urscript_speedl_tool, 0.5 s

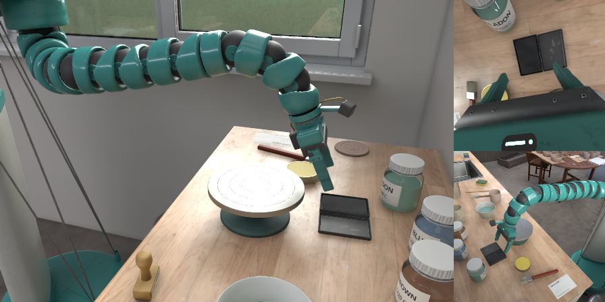R 213 412 729, 39 91 -9, -24 0 -97, 93. Camera 501, 0 44 90, 100 0 0

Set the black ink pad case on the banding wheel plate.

speedl(in_tool([0.000, -0.001, 0.007, -0.01, 0.01, 0.01]), a=5)
rq_move(39)
